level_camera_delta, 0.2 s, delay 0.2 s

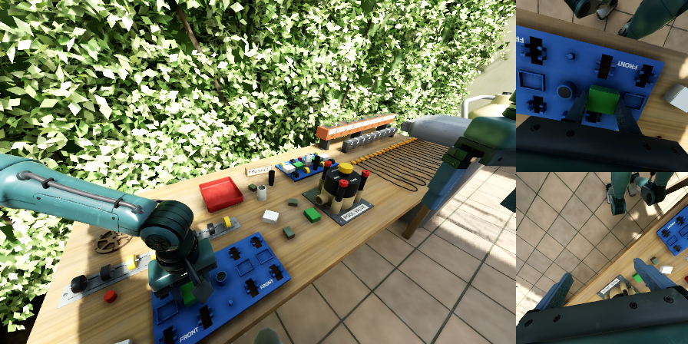R 326 176 197, 0 100 0, -100 0 5, 110. L -142 424 184, 0 100 -1, -87 -1 -50, 46. Base. Camera 462, 0 53 85, 100 0 0

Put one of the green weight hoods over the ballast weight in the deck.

R500500500 L500506500500500500490 B500500500
